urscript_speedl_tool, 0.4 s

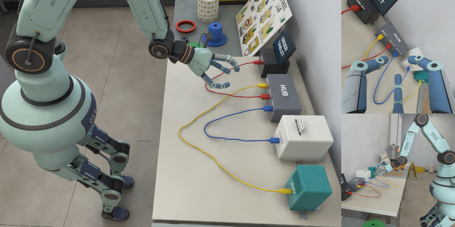R 163 636 678, 87 48 -9, 10 -36 -93, 50, tips 0 -33 147, 29 17 147, -29 17 146. Base. Camera 812, -4 78 63, 100 5 0

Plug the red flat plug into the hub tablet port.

halt
